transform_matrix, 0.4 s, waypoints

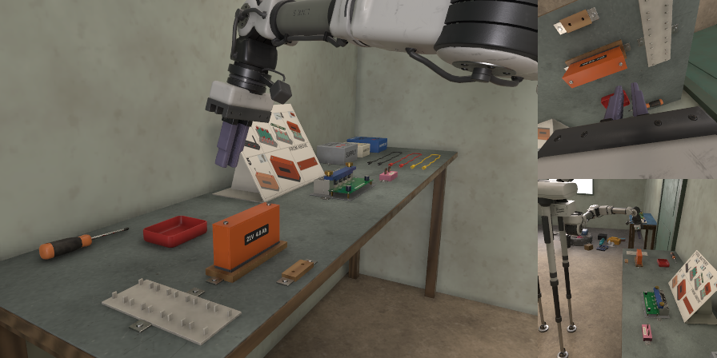R 739 228 207, 25 12 -96, 6 99 14, 15. Base. Camera 318 763 323, 52 -83 -22, -85 -53 -1
matrix: -0.966 0.062 0.252 0.739 0.095 0.988 0.119 0.228 -0.241 0.139 -0.961 0.207; gripper: 0.015
base: 0.000 0.000 0.000

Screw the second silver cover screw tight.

matrix: -0.927 0.036 0.372 0.723 0.105 0.981 0.166 0.220 -0.359 0.193 -0.913 0.280
